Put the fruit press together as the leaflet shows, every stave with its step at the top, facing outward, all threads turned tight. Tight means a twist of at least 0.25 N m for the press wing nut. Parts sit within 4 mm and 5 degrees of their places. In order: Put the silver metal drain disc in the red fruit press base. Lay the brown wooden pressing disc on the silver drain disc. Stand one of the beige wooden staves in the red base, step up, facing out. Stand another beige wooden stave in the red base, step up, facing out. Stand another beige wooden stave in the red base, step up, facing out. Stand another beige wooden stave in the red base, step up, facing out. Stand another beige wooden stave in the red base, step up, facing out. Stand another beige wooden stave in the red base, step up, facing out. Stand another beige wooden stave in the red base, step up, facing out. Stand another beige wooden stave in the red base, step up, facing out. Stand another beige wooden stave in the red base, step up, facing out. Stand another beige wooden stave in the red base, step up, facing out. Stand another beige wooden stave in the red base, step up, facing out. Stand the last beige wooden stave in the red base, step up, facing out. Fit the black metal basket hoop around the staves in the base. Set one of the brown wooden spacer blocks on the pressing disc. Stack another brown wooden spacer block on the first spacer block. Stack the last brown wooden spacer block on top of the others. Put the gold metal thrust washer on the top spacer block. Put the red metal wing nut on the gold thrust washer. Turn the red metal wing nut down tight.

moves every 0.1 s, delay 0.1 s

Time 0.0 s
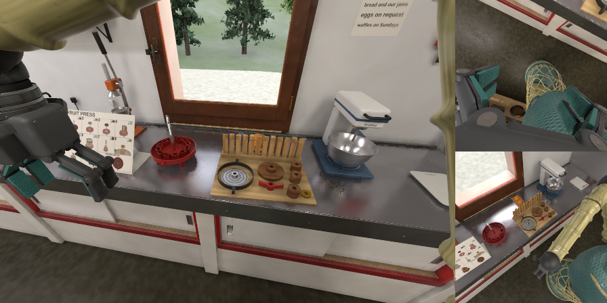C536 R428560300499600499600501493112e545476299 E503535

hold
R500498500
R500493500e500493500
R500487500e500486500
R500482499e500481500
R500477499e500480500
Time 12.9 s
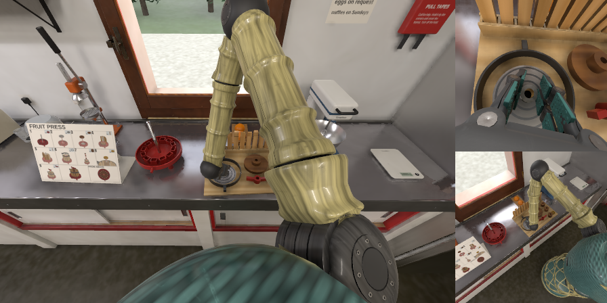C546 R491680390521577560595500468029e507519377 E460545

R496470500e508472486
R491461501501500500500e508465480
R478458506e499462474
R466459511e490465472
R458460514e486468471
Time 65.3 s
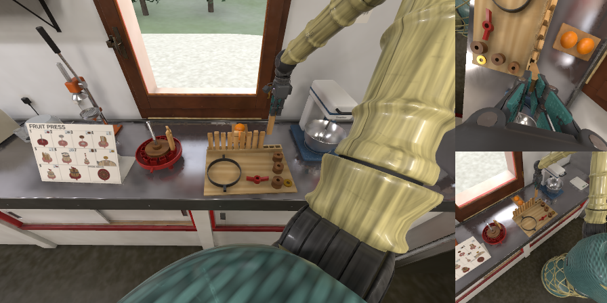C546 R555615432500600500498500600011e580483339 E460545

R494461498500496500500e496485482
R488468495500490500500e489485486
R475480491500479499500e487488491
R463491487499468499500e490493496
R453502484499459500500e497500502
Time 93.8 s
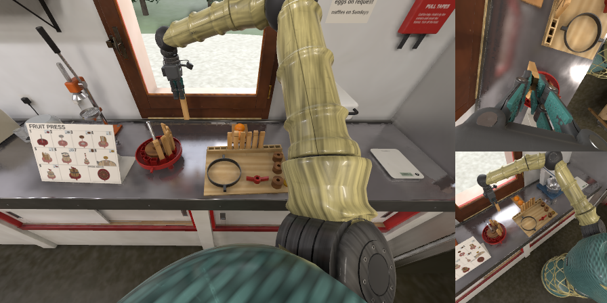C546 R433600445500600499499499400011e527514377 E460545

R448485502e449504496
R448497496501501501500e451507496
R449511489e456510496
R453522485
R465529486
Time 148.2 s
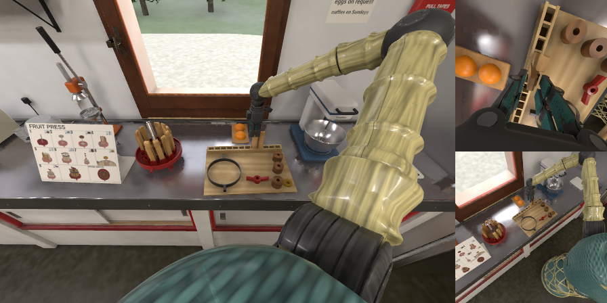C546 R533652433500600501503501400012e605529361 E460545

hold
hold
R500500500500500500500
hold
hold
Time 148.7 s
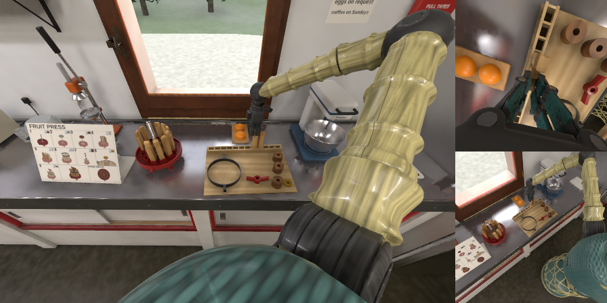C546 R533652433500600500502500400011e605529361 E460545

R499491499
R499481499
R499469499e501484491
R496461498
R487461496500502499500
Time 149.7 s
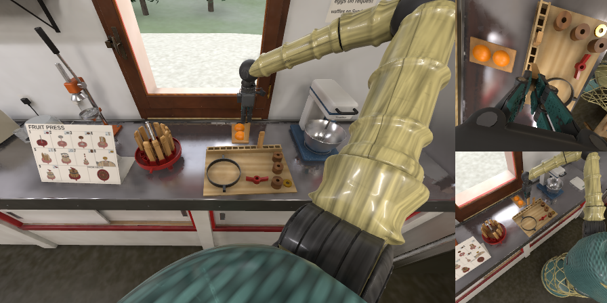C546 R513626428501600500495500400011e590510358 E460545

R444477488500506501500
R445477488500506501500
R447477490500506501500
R447478491500506501500
R446480490500507501500e455483501
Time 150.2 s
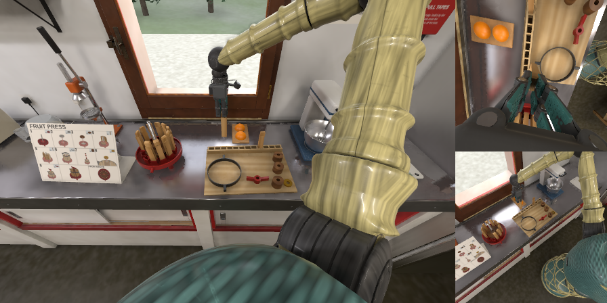C546 R484613423501600500483500401011e569500362 E460545

R443479488500507501500e453483499
R442480487500506501500e454486499
R443482488500506500500
R444485489500507500500
R443487489501507501500
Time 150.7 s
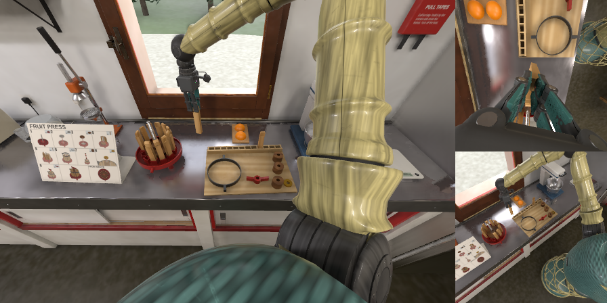C546 R452602417501600500471500404011e542492362 E460545

R442489488501506501500e452495495
R441489488500506501500e450497494
R441489488500507501500
R442489488501507501500
R442490489501507501500
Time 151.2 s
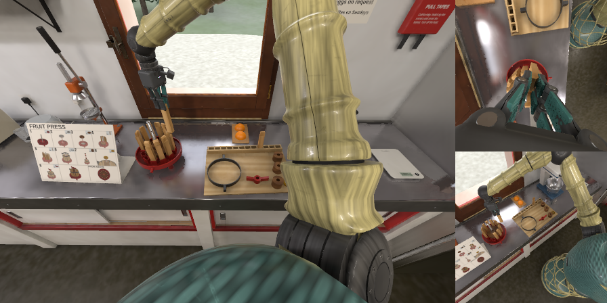C546 R420596411501600500459500409011e515491359 E460545

R442491488500506501500e459513500
R447496488500506500500e463516502
R455503491501505500500
R468513494501504501500
R481522496
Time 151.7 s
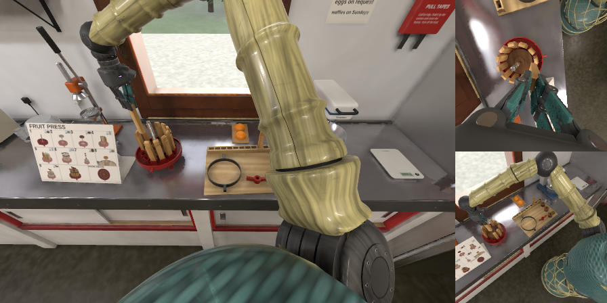C546 R392595406501600500449500414011e493498358 E460545

R492532498500501501500
R498539500
R500543501e491515507
R500543500e490515506
R500541499e490516507
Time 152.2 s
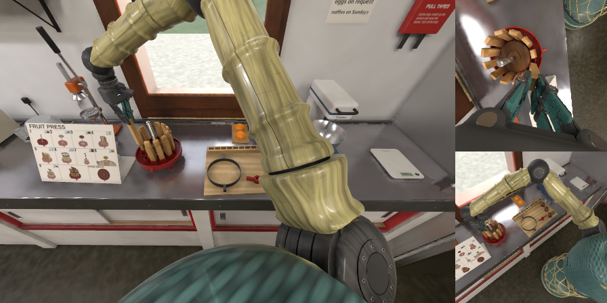C546 R388615405500600500447500415011e487507362 E460545

R501539499e491516507
R501529500
R500517499
R500507499
R500504499
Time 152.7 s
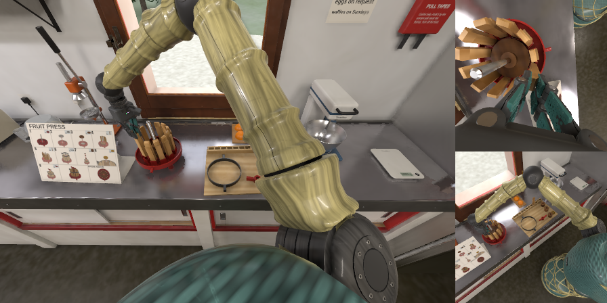C546 R388631405500600500447500415011e484513364 E460545

hold
R500501500
hold
hold
hold
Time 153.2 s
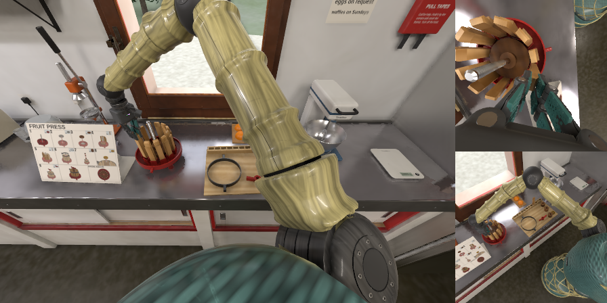C546 R388632405500600500447500415011e484513365 E460545

R500503499
R500507499
R500509499
R499509499
R500511499
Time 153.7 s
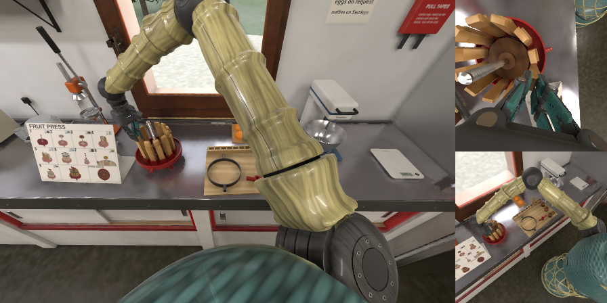C546 R388635405500600500447500415011e483515365 E460545

R500513500
R500514500
R500512500
R500507499
R500501499
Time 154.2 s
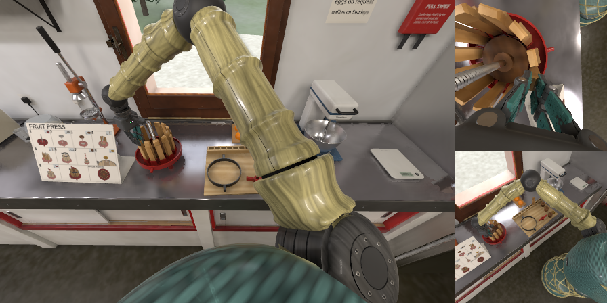C546 R388642405500600500447500415011e481518367 E460545

hold
hold
R500502500500500500513
hold
hold
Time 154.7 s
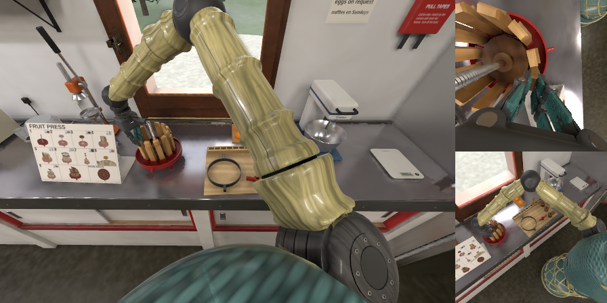C546 R388642405500600500447500415022e481519367 E460545

hold
R500497500
R500490500e501494497
R500481500e504489496
R501471499e508485495
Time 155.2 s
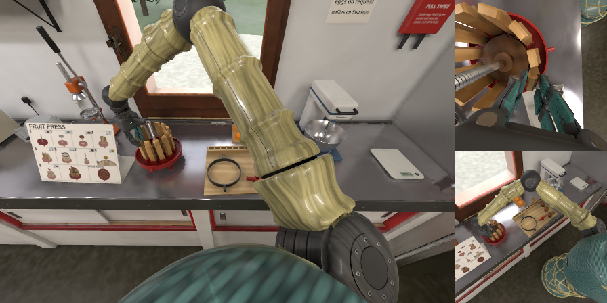C546 R388639405500600500447500415024e482516366 E460545

R505465498500499500504e513481494
R516470498500498500500e521480497
R530481498499497500500e529481501
R546493499499496500500
R557501498500495500500
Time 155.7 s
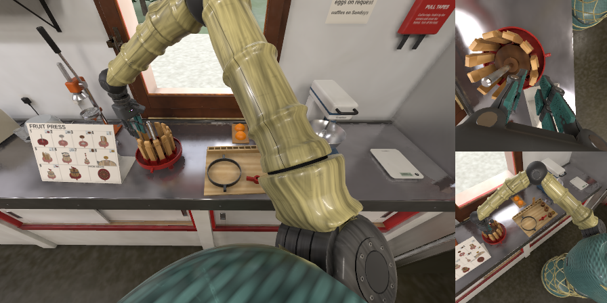C546 R395626404500600500450500413028e491507365 E460545

R561504497500494499500
R561504498499493499500e548488504
R559505500499493499500
R560505503499494499500
R560505506500494499500
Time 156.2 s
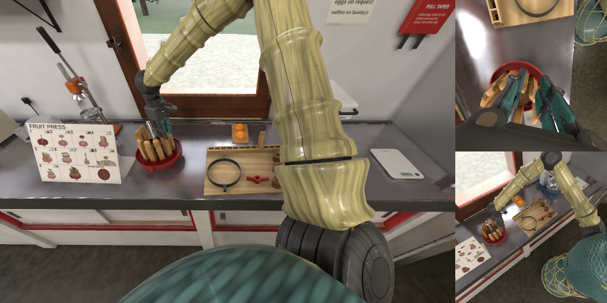C546 R431628403500600500462500408028e524499367 E460545

R560504509500494499500e551499502
R559504512499494499500e551502501
R558504515499494499500e551505501
R558505516500494499500e552508500
R559505517500494499500e552509498
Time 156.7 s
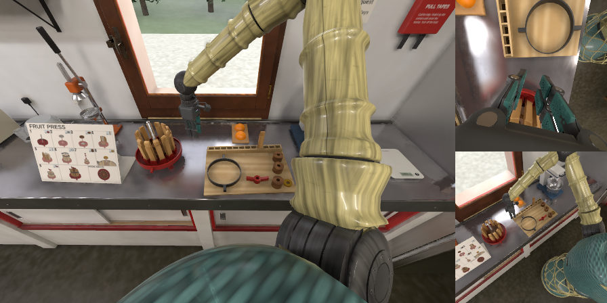C546 R464631409499600500473500404028e554501367 E460545

R559505517500494499500e551511495
R559504517500494499500e552512493
R559504517500494499500e550514492
R558504518500493499500e548515491
R558504518500493499500e546516489
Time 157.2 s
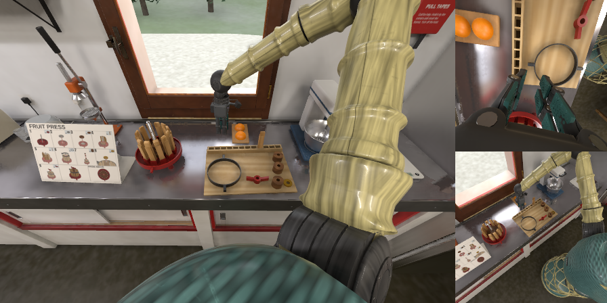C546 R496634418499600500484500401028e583509363 E460545

R559504517500494499500
R559504517501494499500
R559504517501494498500
R558504517500494498500e527507485
R554504516500495498500e506487487
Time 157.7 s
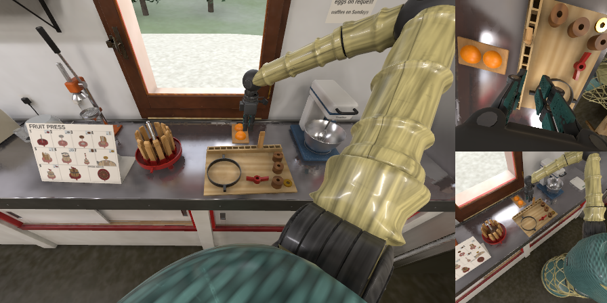C546 R528637427499600500497500400028e606518354 E460545

R540506512500496499500e490478493
R523508507e486483499
R510510503e486491503
R502509500e487495505
R499506498e489496505
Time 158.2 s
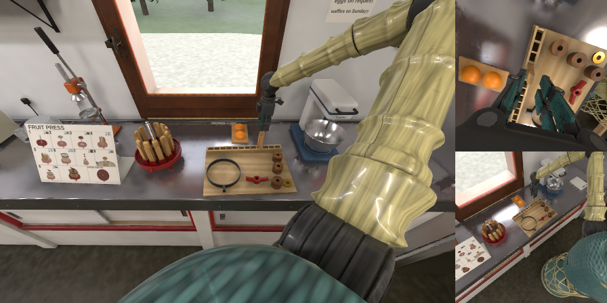C546 R543642430499600500502500400028e598510352 E460545

R499503498e491496504
R499501499e491496503
R500501500e493497503
hold
R501500501500499500500
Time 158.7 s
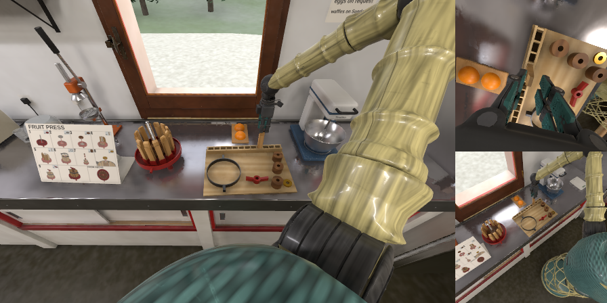C546 R544644431500600500502500400028e595508354 E460545

hold
R501501500500500500500
R499500499
R498500499
R498506499
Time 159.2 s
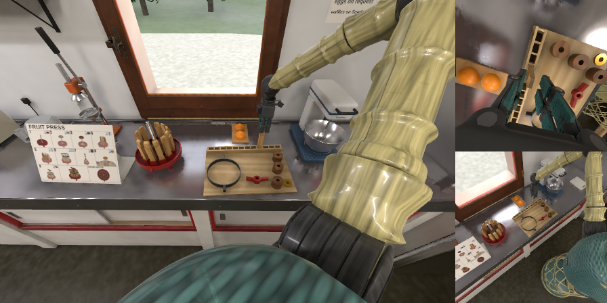C546 R544645431500600500502500400028e594508354 E460545

R498513499
R499518499
R500517500
R501511500
hold
